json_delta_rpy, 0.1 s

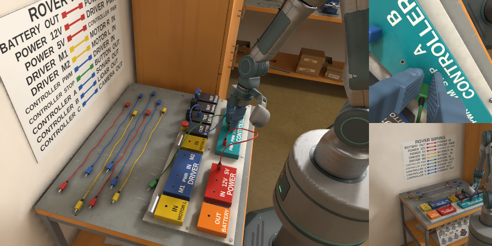R 379 -115 50, 10 11 -99, -63 78 3, 11. Base. Camera 391 710 726, 16 -75 -65, -97 -25 5

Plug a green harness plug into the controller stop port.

{"arm": {"position": {"x": -0.1, "y": -0.2, "z": 2.0}, "grip": 0.23}}
